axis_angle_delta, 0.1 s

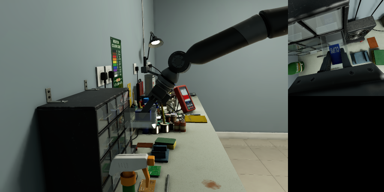R 762 311 231, 43 42 -80, 71 -70 1, 29. Camera 148 742 420, 80 -57 -17, -59 -81 -4

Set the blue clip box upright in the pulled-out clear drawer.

position: 0.0 0.0 -1.2; gripper: 2.7
